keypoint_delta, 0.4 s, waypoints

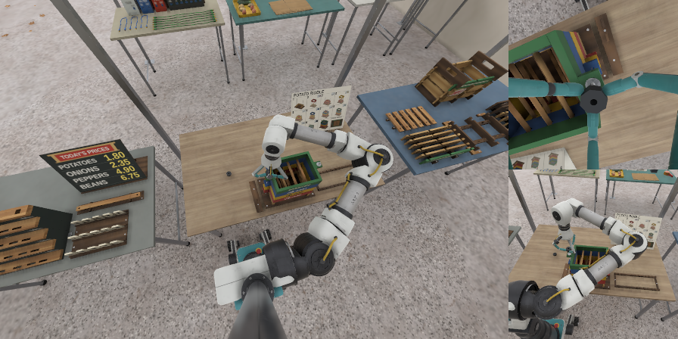R 68 774 342, 0 100 0, -80 0 59, 27, tips 0 -20 166, 16 10 167, -18 10 167. Base. Camera 1054, 0 90 44, 100 0 0

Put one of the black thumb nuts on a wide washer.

R500511499488501509512501492t500507496i491496496m509495495 B500500500
